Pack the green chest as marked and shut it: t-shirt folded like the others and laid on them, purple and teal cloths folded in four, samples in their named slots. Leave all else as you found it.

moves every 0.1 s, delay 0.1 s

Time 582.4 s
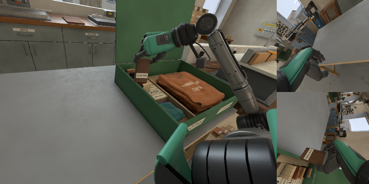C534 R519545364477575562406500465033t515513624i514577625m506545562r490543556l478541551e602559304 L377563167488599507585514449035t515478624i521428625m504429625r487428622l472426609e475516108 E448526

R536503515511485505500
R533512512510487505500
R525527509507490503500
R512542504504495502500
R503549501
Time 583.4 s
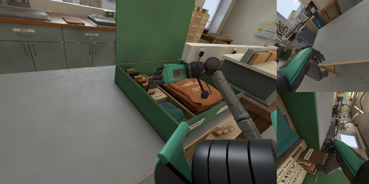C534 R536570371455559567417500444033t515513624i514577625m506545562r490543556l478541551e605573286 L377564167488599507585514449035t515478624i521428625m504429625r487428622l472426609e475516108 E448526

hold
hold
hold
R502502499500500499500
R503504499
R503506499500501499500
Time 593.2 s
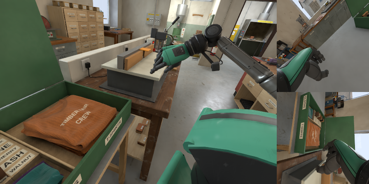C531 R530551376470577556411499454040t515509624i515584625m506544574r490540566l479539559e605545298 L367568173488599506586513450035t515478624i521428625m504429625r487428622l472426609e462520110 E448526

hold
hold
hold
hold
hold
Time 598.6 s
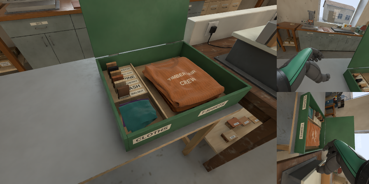C547 R632543309521577561406500533040t515509624i515584625m506544574r490540566l479539559e626538202 L389537347559566546556507417060t515491624i521416625m504416625r487415622l472413610e375537223 E495540

L519488540506495486500
L521488540505495488500
L522488541505495488500e513510539
L523488541505496488500
L524489540505496488500
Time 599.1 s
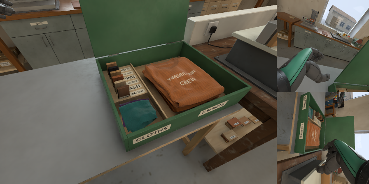C547 R632543309521577561406500533040t515509624i515584625m506544574r490540566l479539559e626538202 L399530368569546556563500422060t515491624i521416625m504416625r487415622l472413610e379546243 E495540

L526491540504495488500
L527490540505495488500
L527490540505495488500
L528491539505496489500
L528492537504496489500
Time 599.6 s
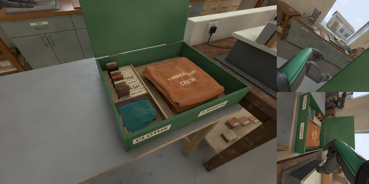C547 R632544309521577561406500533040t515509624i515584625m506544574r490540566l479539559e626538202 L412524389572527564567492427060t515491624i521416625m504416625r487415622l472413610e390549262 E495540

L526493534504496490500
L524494530504496491500
L520496525504496492500e520496519
L517497521503497493500
L513497516502498495500
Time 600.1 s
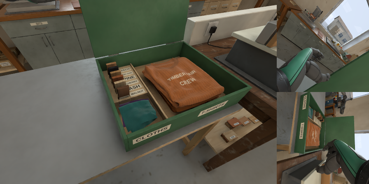C547 R632544309521577561406500533040t515509624i515584625m506544574r490540566l479539559e626538202 L424521404572511569570486430060t515491624i521416625m504416625r487415622l472413610e402548275 E495540

L510498511501499496500
L505498506
hold
hold
hold
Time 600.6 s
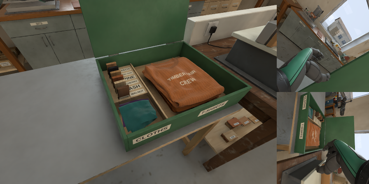C547 R632543309521577561406500533040t515509624i515584625m506544574r490540566l479539559e626538202 L428519409571506570570484430060t515491624i521416625m504416625r487415622l472413610e408547279 E495540

hold
E505492
E518469
E535440
E548419
E548419
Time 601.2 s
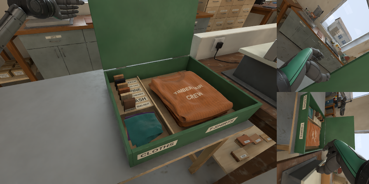C540 R638547298526577559408500540040t515509624i515584625m506544574r490540566l479539559e624541192 L442523413576507564565484425060t515491624i521416625m504416625r487415622l472413610e412550285 E499532

E535441
hold
hold
hold
hold
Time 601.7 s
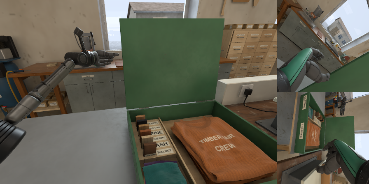C525 R647553278534577555415500553040t515509624i515584625m506544574r490540566l479539559e618548174 L469529419585507553553484417060t515491624i521416625m504416625r487415622l472413610e421556297 E508518

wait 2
L504499497
L509499495501499500500
L515499494
L519498495501500500500
L522498497
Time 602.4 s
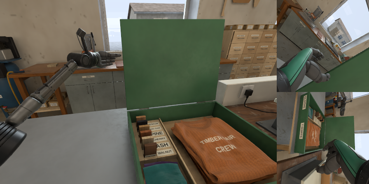C525 R647553278534577555415500553040t515509624i515584625m506544574r490540566l479539559e618548174 L472529418584506554554484417060t515491624i521416625m504416625r487415622l472413610e421558297 E508518

L522499501
L521500503
L521499504
L518499503
L514499502
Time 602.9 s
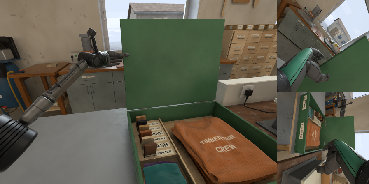C525 R647553278534577555415500553040t515509624i515584625m506544574r490540566l479539559e618548174 L483529418584506553553485417060t515491624i521416625m504416625r487415622l472413610e427557299 E508518

L508500501
hold
hold
hold
Lt500492500i500505500m500506500r500506500l500505500
Lt500487500i500511500m500511500r500511500l500510500
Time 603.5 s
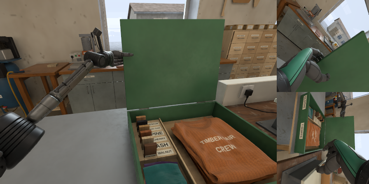C525 R647553278534577555415500553040t515509624i515584625m506544574r490540566l479539559e618548174 L487529419584506553554485417060t515491624i521416625m504416625r487415622l472413610e430557300 E508518

Lt500487500i500512500m500512500r500512500l500510499
Lt500489500i500512500m500512500r500512500l500510499
Lt500491500i500512500m500511500r500511500l500511500
Lt500492500i500506500m500505500r500505500l500505500
Lt500498500i500505500m500504500r500505500l500505500
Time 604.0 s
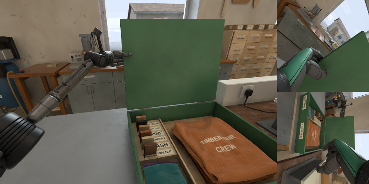C525 R647553278534577555415500553040t515509624i515584625m506544574r490540566l479539559e618548174 L487529419584506553554485417028t515475624i521432626m504432625r487432622l472428609e430557300 E508518

Lt500498500r500502500l500503500
Li500503500
Lt501489497i500507498m500504499
Lt500499500i500501500m500501500
Li500498500
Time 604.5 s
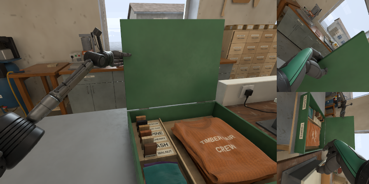C525 R647553278534577555415500553040t515509624i515584625m506544574r490540566l479539559e618548174 L487529419584506553554485417016t515469624i521439625m504437625r487436622l472434609e430557300 E508518

hold
hold
L500498497502501500500
L501495493503502500500
L501493487505502501500
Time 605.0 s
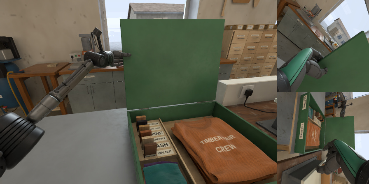C525 R647553278534577555415500553040t515509624i515584625m506544574r490540566l479539559e618548174 L487528418585506553553485417018t515470624i521437625m504437625r487436622l472434609e430557300 E508518

L502490482507503501500e484506495
L504486476509505501500
L505484471510506501500r500501499l502503499
L505485469510506501500i500503499r500502499
L505486469510505502500m501502499
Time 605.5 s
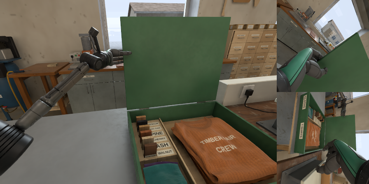C525 R647553277534577554415500553040t515509624i515584625m506544574r490540566l479539559e618548174 L488524409588501548548496412020t515470624i521435626m504436626r487435622l472433609e423561297 E508518

L505488469509505502500l501503500
L506489469509506502500
L505491470509506502500i500502500
L505492470510506502500i500502500r501501500
L505494470509505502500e483505489
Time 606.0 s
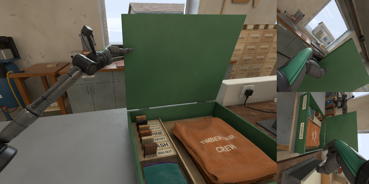C525 R647553278534577555415500553040t515509624i515584625m506544574r490540566l479539559e618548174 L491519395592497540540512409018t515470624i521437625m505437625r487436621l473435609e415566292 E508518

L505495470509505503500
L505497472508505503500r499500500
L504498476507504502500m499500500l500499500
L503498482505503501500
L502499487504502501500
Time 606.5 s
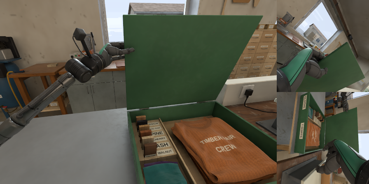C525 R647553277534577555415500553040t515509624i515584625m506544574r490540566l479539559e618548174 L494517381595496532532527409018t515470624i521437625m504437625r487437621l473436609e408568287 E508518

hold
L500500498i500499500
hold
L500500500
hold
L501500497501501501500
L502499492502502501500
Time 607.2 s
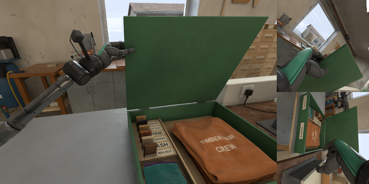C525 R647553277534577555415500553040t515509624i515584625m506544574r490540566l479539559e618548174 L494517377595496530530531410018t515470624i521437625m504437625r487437621l473435609e407569286 E508518

L502499485504502501500
L503500477506503502500
L504503471508504503500
L506505467509505504500
L507510466510506505500
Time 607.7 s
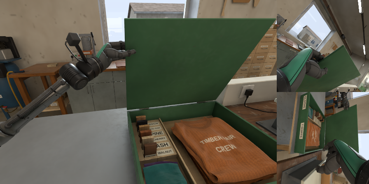C525 R647553277534577555415500553040t515509624i515584625m506544574r490540566l479539559e618548174 L495517369596497526525539411019t515470624i521436625m504437625r487436621l473435609e403571283 E508518

L506514466511506505500
L505518467511506505500
L505520467511506505500
L505520469511506505500t500498500
L505522470510505506500
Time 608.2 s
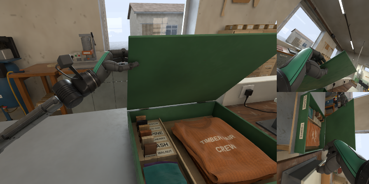C525 R647553277534577555415500553040t515509624i515584625m506544574r490540566l479539559e618548174 L499525352599501517513556418020t515472624i521436625m504437625r487436621l473435609e397575274 E508518

L505523470510505506500t500497500
L505523471511505506500t500496499
L505525472511505506500t501495499
L504526474510505506500t501494499
L504527474510505507500t502494499
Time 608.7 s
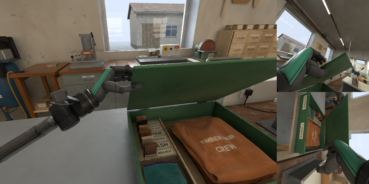C525 R647553277534577555415500553040t515509624i515584625m506544574r490540566l479539559e618548174 L501537336599509510501571429021t514472625i521436625m504437625r487436621l473435609e392578266 E508518

L503527476510505507500
L503528477511504507500t502494499
L503530478511504507500t502493499
L503531478510504507500e496504488
L503531480510504507500e496503489
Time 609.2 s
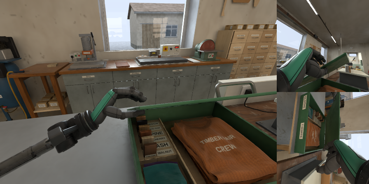C525 R647553277534577555415500553040t515509624i515584625m506544574r490540566l479539559e618548174 L504552324598519506487581443020t515471625i521436625m504437625r487436621l473435609e389579259 E508518

L503532481510503507500t502493498
L502532482511502506500
L502534483510501505500
L502534485511501505500
L502535486511501504500
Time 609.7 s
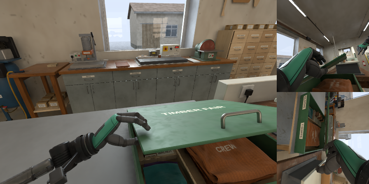C525 R647553277534577555415500553040t515509624i515584625m506544574r490540566l479539559e618548174 L505569315596529506476588459018t515470624i521436625m504437625r487436621l473435609e388582252 E508518

L501536487511501504500
L501534488510501504500
L501530490509501504500
L500524493507501503500
L500519495505501502500
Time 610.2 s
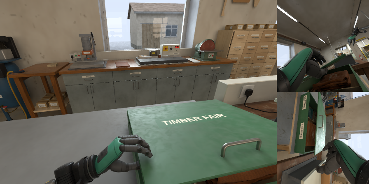C525 R647553277534577555415500553040t515509624i515584625m506544574r490540566l479539559e618548174 L506586309594534511470592476018t515470624i521436625m504437625r487436621l473435609e390588248 E508518

L500511497
L500504498501500501500
Lt502493498
hold
Lt502492498
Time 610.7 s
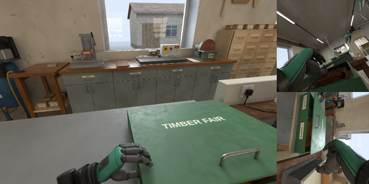C525 R647553277534577555415500553040t515509624i515584625m506544574r490540566l479539559e618548174 L506592308593535512468593480019t515471624i521436625m504437625r487436621l473435609e390589246 E508518

E500502
E498519
E495548
E491579
Lt503491498 E489597
E490592
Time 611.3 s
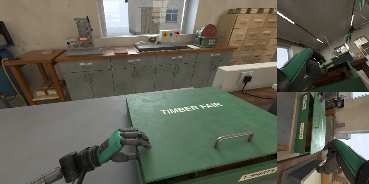C533 R646549279533577555414500552040t515509624i515584625m506544574r490540566l479539559e619544175 L505589308593535513468593480019t515471624i521436625m504437625r487436621l473435609e390586245 E507526

E493565
hold
hold
Lt503490498
hold
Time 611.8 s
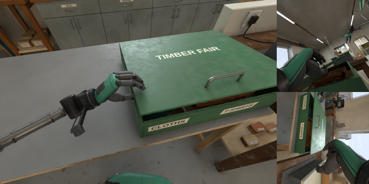C552 R644541286531577556413500549040t515509624i515584625m506544574r490540566l479539559e620536181 L503581310592535516469593479019t515471624i521436625m504437625r487436621l473435609e390578244 E505545

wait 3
Rt500499500i501503500m500500503
Rt500492501i502510501m499504520r500497509l500500502 Lt503490498
Rt500484500i505517500m498525542r499505534l501500523
Rt500481499i505516499m498549545r497543554l497520545
Rt500486498i504511498m499557529r498561545l491554543
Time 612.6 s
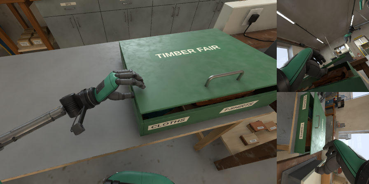C552 R644541286531577556413500549055t515501625i517595626m505548597r489537579l480537565e620536181 L503581310592535516469593479019t515470625i521436625m504437625r487436621l473435609e390578244 E505545

Rm500538510r499555520l491564519 Lt503489497
Rm500519500r499528502l496545498
Rr500514498l501517494
Rt500502501i500498501m500499500r500502498l502494503
R495500502499502501500t500508501i500492501m500492500r500493499l501491504
